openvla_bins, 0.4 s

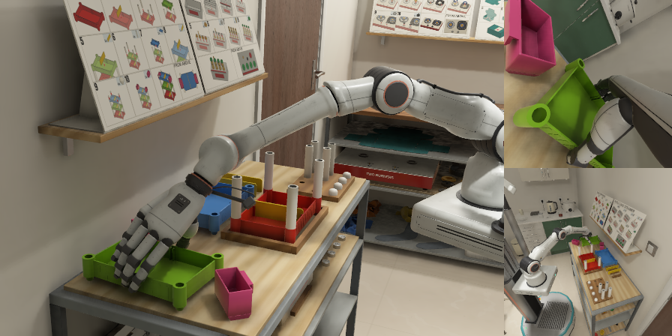R -212 221 1300, -39 80 46, -45 26 -85, 136, tips 23 -17 173, 30 158 170, 6 153 176, -18 153 171, -40 148 145. Base. Camera 667, 3 -95 -31

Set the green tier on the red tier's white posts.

138 81 112 128 142 132 254 126 127 127 128 128 128 128 128 128 128 128 128 128 128 128 128 128 128
